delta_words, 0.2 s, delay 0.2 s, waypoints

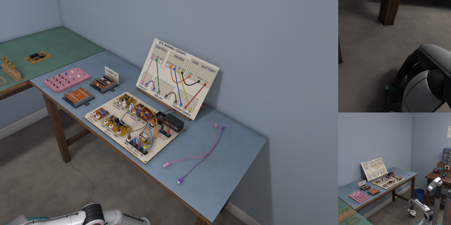R 93 1717 484, 29 96 1, 2 0 -100, 4, tips 25 49 153, 25 87 155, 9 61 103, -14 57 92, -30 56 83. Base. Camera 1719, 7 66 74, 99 -11 0

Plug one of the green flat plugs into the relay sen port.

R down 11 tipaway 0 open 7t499494503i499503503m500500502r499500501l500500501 B500500500
